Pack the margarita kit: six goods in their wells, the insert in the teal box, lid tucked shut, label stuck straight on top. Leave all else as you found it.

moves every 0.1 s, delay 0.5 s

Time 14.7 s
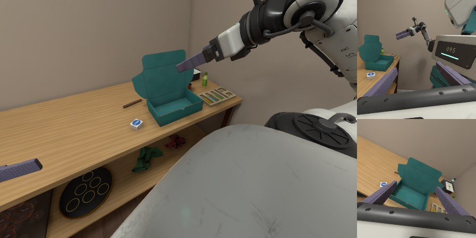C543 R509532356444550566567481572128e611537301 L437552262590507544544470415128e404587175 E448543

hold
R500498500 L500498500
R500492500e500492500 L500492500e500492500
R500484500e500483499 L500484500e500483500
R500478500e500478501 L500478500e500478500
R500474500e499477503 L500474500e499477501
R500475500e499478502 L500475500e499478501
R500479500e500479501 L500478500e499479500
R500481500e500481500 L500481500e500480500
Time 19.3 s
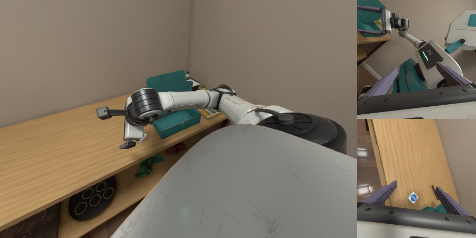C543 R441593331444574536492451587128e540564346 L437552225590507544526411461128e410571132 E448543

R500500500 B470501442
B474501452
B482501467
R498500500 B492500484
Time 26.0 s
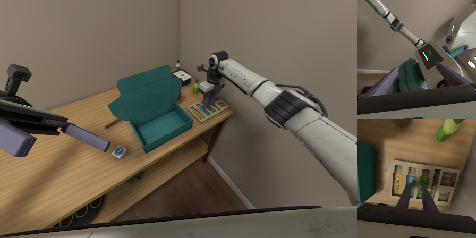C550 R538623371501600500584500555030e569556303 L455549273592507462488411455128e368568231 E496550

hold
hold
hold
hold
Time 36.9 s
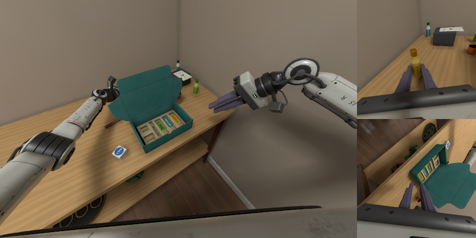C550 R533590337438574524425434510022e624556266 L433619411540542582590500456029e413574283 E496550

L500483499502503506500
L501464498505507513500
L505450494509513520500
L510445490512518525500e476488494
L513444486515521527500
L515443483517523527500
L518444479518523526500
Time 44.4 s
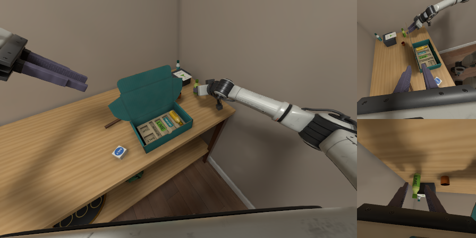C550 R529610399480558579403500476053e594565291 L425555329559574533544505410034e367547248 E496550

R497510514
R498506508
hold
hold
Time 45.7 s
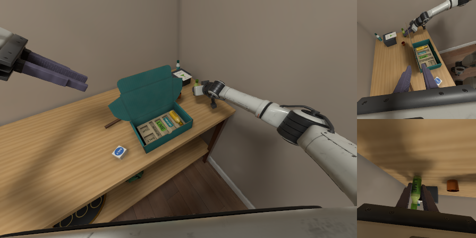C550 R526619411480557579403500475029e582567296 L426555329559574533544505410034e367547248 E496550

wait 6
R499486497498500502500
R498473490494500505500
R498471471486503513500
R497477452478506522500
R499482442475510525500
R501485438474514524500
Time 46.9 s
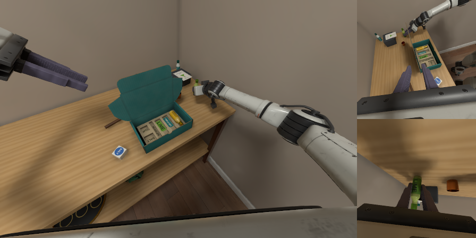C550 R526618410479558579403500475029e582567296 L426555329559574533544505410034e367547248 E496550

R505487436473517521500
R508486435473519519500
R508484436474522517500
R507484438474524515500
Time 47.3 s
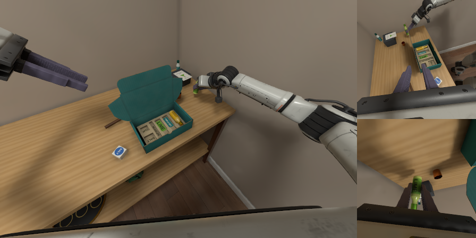C550 R525606395469569566405471486029e592561294 L426555329559574533544505410034e367547248 E496550

R502485442474526513500
R496486448476528512500
R486488458479529510500
R477491469482529510500
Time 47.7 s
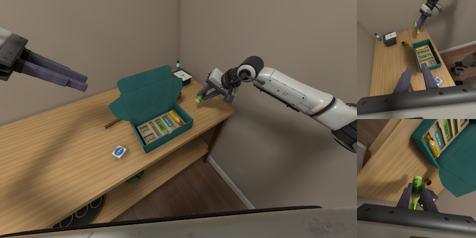C550 R528599367461580546421445527029e606558286 L425555329559574533544505410034e367547248 E496550

R467494479484529509500
R459496488487529509500
R451500496489531509500
R446504502491532510500
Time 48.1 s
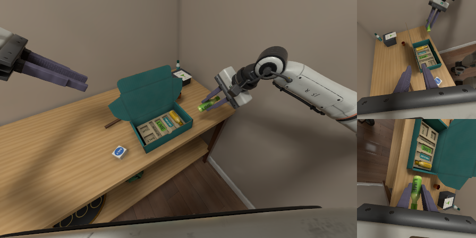C550 R527592343461586533453451573029e613555280 L425555329559574533544505410034e367547248 E496550

R443510508493533511500
R443517511493534512500
R447526513494534514500e448528506
R454533513495534515500
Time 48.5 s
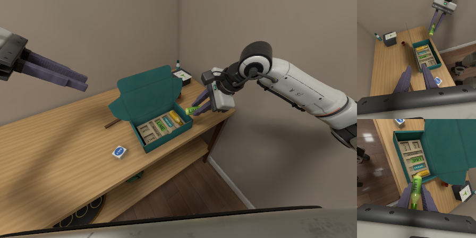C550 R512590335463588530497466594029e605557287 L426555329559574533544505410034e367547248 E496550

R468540510496531514500
R482540507497526513500
R493526503498515508500
R499509501499505503500
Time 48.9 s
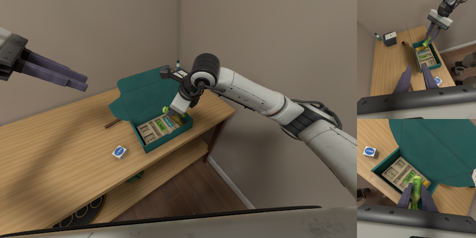C550 R486596339466586538549482586029e581563298 L426555329559574533544505410034e367547248 E496550

hold
hold
R502509501
R502517501501500499500
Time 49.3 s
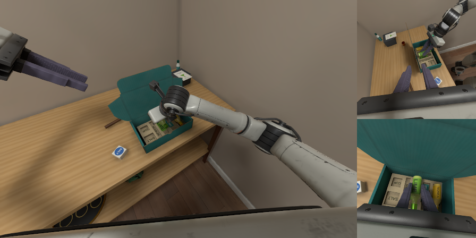C550 R474612342468582547582499558029e566577294 L426555329559574533544505410034e367547248 E496550

R501519500
R500516499500500500510
R500509500500500500505
R501504500
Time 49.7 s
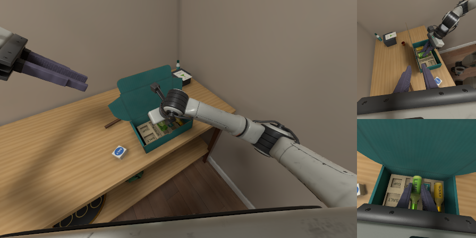C550 R474613343467582547583501556029e566578293 L426555329559574533544505410034e367547248 E496550

hold
hold
hold
hold
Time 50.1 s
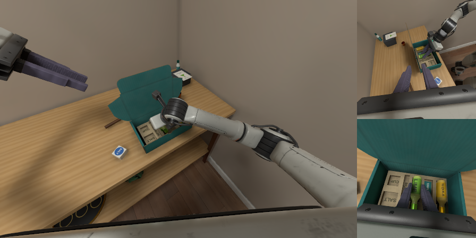C550 R474621343468582548583500556029e567581291 L425555329559574533544505410034e367547248 E496550

hold
R501486500 L501523494496492505504
R505473500500501501500 L503547487492483511522
R520470499500506505500 L505557481489479513500
R537474499498513509500 L507559478488478513535
R548476500496518514500 L510559477489478511500
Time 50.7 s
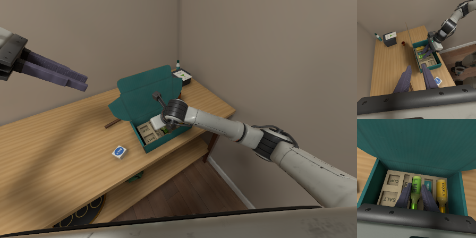C550 R474621343468582548583499556034e567581291 L425555329559574533544505410034e367547248 E496550

R552477500495521518500 L511557476492479508500
R554479501494523519500 L509555472497480503500
R555481503493523518500 L507551468501482499500
R556484504492524517500 L505543468503485496500
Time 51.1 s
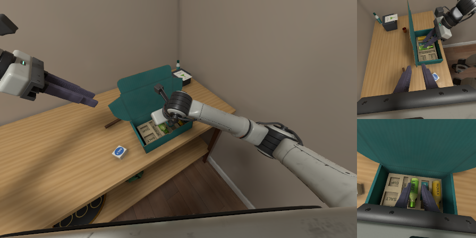C550 R479612343467581549585502553034e571579292 L427572324541584535561503421040e365548243 E496550

R558487505492526515500 L504534474503487495500
R560490504493529512500 L503520485502492496500
R561491502493532511500 L501506495
R561490500494534511500
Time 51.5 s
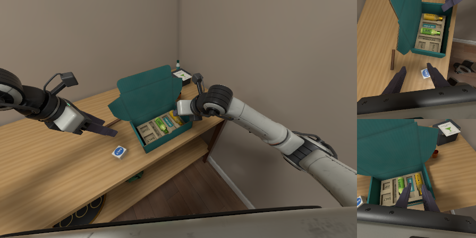C550 R501602342463576554593528524034e590582283 L431597313519592535583503444069e364551239 E496550

R560490497495533511500
R554491495497529511500
R544492495499524510500
R526496497499514506500
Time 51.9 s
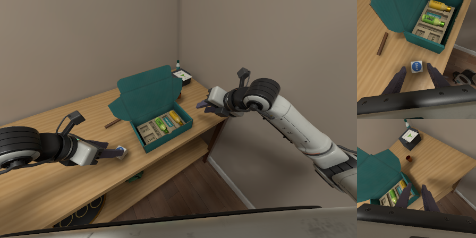C550 R527595344468574559585550483034e605581271 L433613302518589542592500461069e362549228 E496550

hold
R500500500500501500500
R499500500
hold
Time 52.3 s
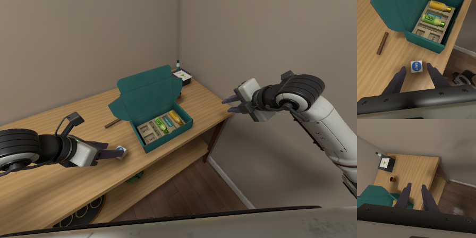C550 R553591343485574565556561444034e615579260 L433613302518589542592500461069e362549228 E496550

hold
hold
L502511505500503500500
L504522509500505500500
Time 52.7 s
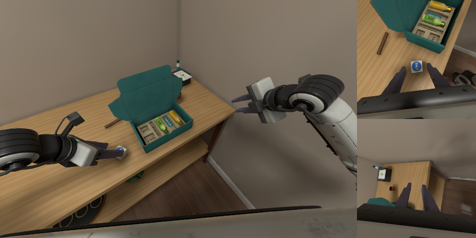C550 R560590342489574566545563437034e617579257 L433612302518589542592500461069e362549228 E496550

L504524510500504500500
L504519509
L502511505
hold
L500500500
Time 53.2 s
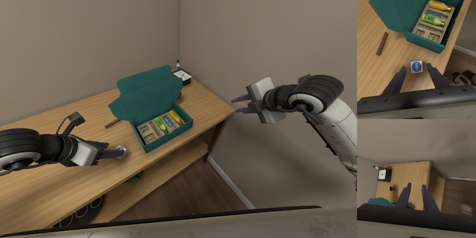C550 R559590342489574566545563437034e617579257 L433614303518589542591500459069e362550229 E496550

L500500500500500500471
hold
hold
hold
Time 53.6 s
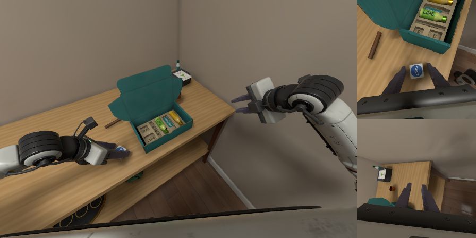C550 R559590342489574566545563437034e617579257 L435623306520589541590500456069e364556231 E496550

hold
L500499500500500500492
hold
hold
L500500500
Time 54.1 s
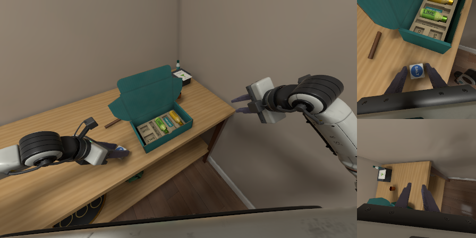C550 R559590342489574566545563437034e617579257 L435623307520589541590500456051e364556231 E496550

L500500500500500500504
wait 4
L502486501500503501500
L505472503499507503500
L512463508498510505500
L520459514497511507500e515510546
L528461519498511508500
L535467523500512506500
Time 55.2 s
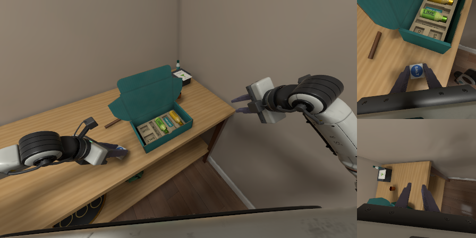C550 R559590342489574566545563437034e617579257 L435623307520589541590500456045e364556231 E496550

L541482527502512502500
L544497529504512499500
L543514526504512495500
L538526519503512492500
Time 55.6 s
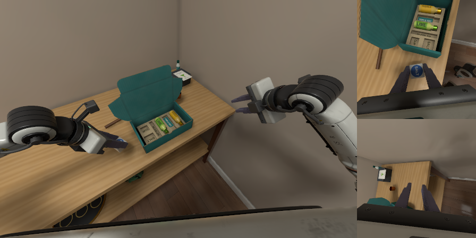C550 R559590342489574567545563437034e617579257 L440607310519592536583505444045e367558243 E496550

L521532504499512491500
L505531492496511493500
L497520492497506496500
hold
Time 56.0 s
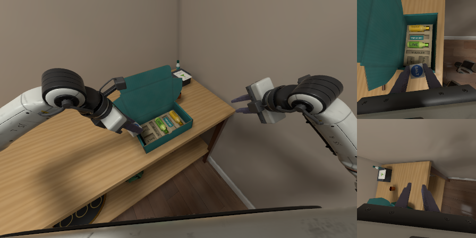C550 R559590342489574566545563437034e617579257 L458599321520592534571510430045e381562266 E496550

hold
hold
L499505498
L498511497499501500500
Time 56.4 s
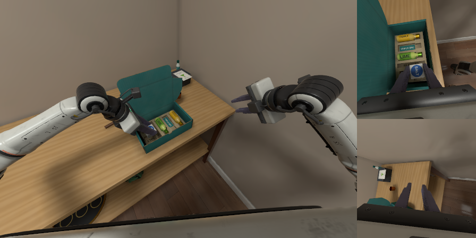C550 R559590342489574566545563437034e617579257 L468611324536589527557502418045e384569265 E496550

L498513497
L499513499
L500512500
L500511500500500500510
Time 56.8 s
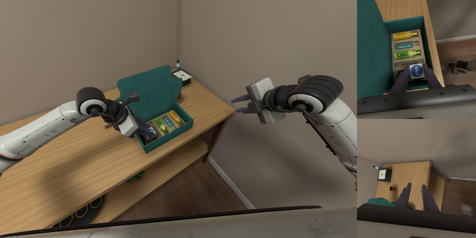C550 R559590342489574566545563437034e617579257 L467613324537589526556500417045e383569263 E496550

L500507500500500500505
hold
hold
hold
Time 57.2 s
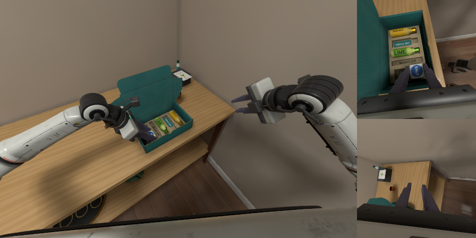C550 R559590342489574566545563437034e617579257 L467618323538589525556499417045e383571261 E496550

hold
hold
hold
R510503493500489498500 L500488500
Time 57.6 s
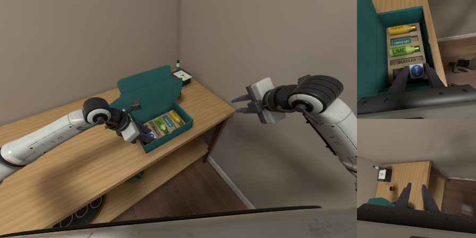C550 R559590342489574566545563437034e617579257 L467621323538589525556500417055e383572261 E496550

R519506485501479496500 L500476500502499500500
R519505482504476495500e526481448 L499467501507496499500
R515504480506475494500e509500452 L497463503512495498500
R516504473506477491500e500509452 L504461492508500492500
R519503465505480490500e494512451 L514460478502506486500
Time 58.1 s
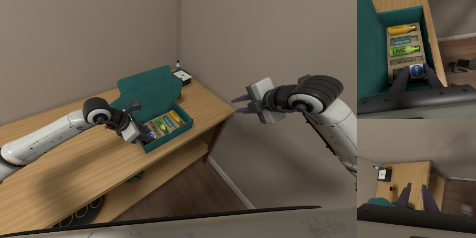C550 R560590342488574566547563438034e617579257 L467621323538589524556499417050e383572261 E496550

R523499459503481490500 L514463478500507485500
R526496456501481491500 L509468486499504487500
R523495459500482493500 L505480494499502492500
R518495466500484496500
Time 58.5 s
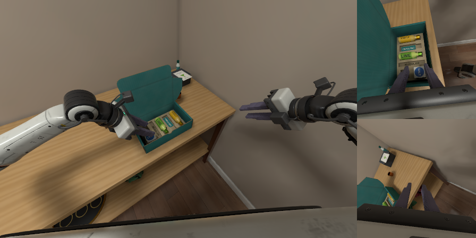C550 R568592333470572563571561464034e626573236 L467605323539584537559507420050e380568260 E496550

R510497479500490498500
R503499492
hold
hold
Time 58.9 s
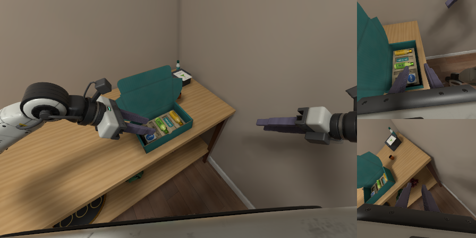C550 R578591315462573557585552490034e622578216 L471590315558575533554496416050e374564253 E496550

hold
B501500506
B503500517
B505500529
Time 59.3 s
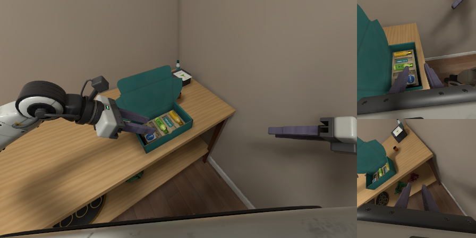C550 R582590308457574552587549501034e619580209 L472590315559574533553495415050e373564253 E496550

L499500500 B508500540
R499500501 B510500550
B512501559
L499500500 B513501567
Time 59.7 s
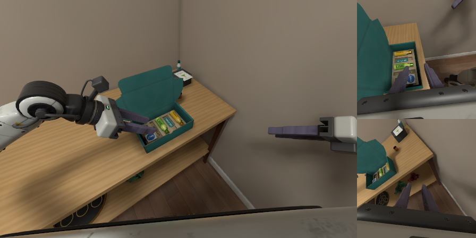C550 R582590308458574552587549501034e619580209 L472590315559574533553495415050e373564253 E496550

B514501572
B514501574
B514501574
B514501573
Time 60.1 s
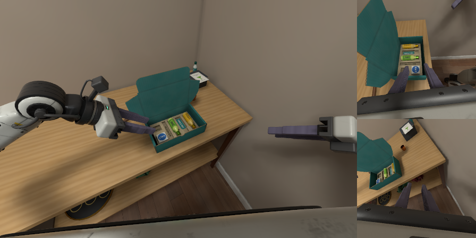C550 R581590308458574552587549501034e619580206 L472590315559574533553495415050e374564255 E496550

R500500500 B513501569
B512501563
B511501556
B509500547
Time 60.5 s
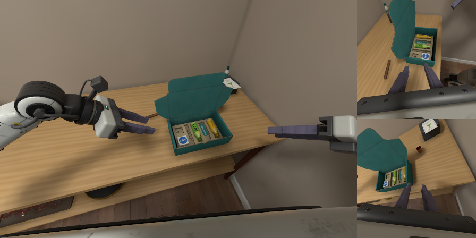C550 R581590308458574552587549500034e620580206 L471590315559574533553495415050e374564255 E496550

B507500536
R501500499 L501500500 B505500524
B502500512
R501500499 L501500500
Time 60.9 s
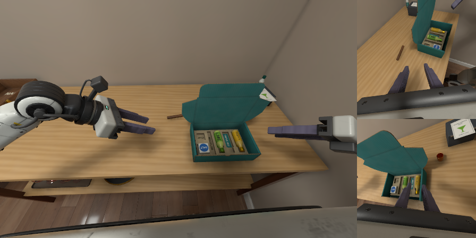C550 R581590308458574552587549500034e620580207 L471590315559574533553495415050e374564254 E496550

hold
hold
hold
hold
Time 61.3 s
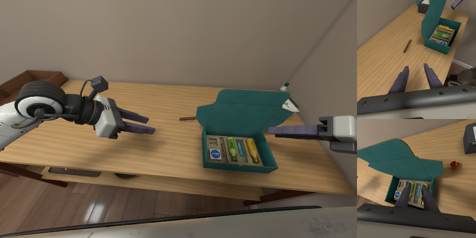C550 R582590308458574552587549500034e620580209 L472590315559574533553495415050e373564253 E496550

R503502500501500499500
R518509504504499495500
R534519508508497490512
R541530509511497482500
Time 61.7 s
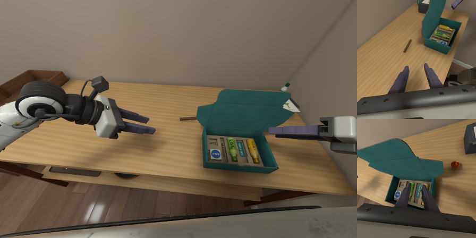C550 R582590308458574552587549501034e619580210 L472590315559574533553495415050e373564252 E496550

R543537510512498476521
R543536515513499478500
R541533521514500482508
R534527532514499488500
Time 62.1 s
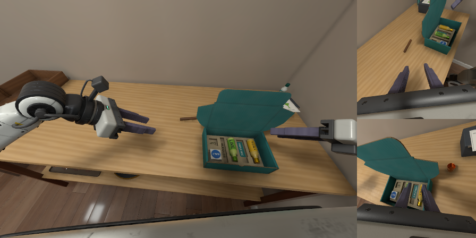C550 R587593309461574555590544504034e618581208 L472590315559574533553495415050e373564253 E496550

R524519540513498493500
R512509541511498496500
R502500536509498498500
R499497522
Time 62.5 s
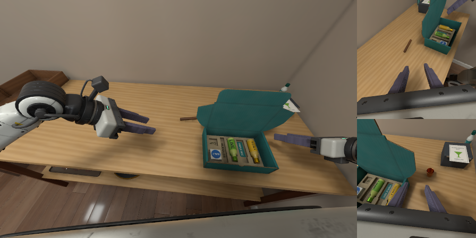C550 R606608315482571568598514512060e610586200 L472590315559574533553495415050e373564253 E496550

hold
R499499501
hold
R500501502
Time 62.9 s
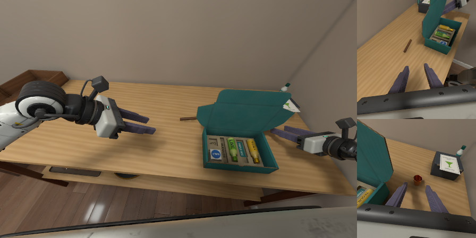C550 R615615331486559579599501517060e607592205 L472590315559574533553495415050e373564252 E496550

R498506509
R496512517501501500500
R496514519
R497513517
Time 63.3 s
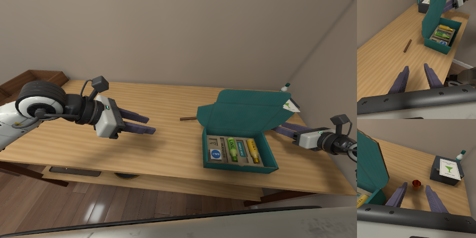C550 R614615335486558580598500517060e608593209 L472590315559574533553495415050e373564253 E496550

R499507510
R500502503
hold
R500500499500500500470
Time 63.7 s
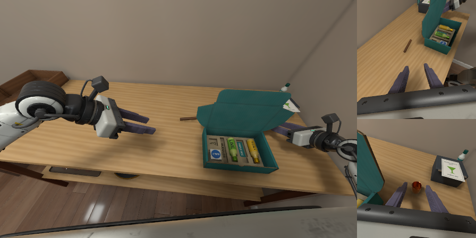C550 R613618340486557581599500517060e607594212 L472590315559574533553495415050e373564253 E496550

hold
hold
hold
hold
hold
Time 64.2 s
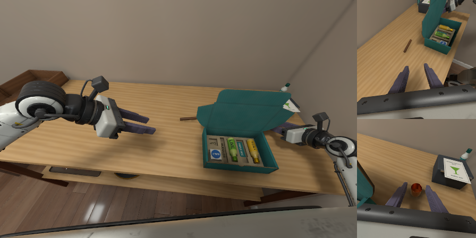C550 R613621344486557581599500517060e607595216 L472590315559574533553495415050e373564253 E496550

hold
R499500500500500500493
R499500500500500500504
R500500500
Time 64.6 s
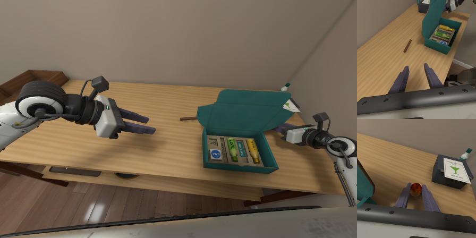C550 R613621343486557581599500517035e607595216 L472590315559574533553495415050e373564253 E496550

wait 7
R502488493499496499500
R503477482498491498500
R504476464496485498500
R501477449495479499500
R490474446495478500500
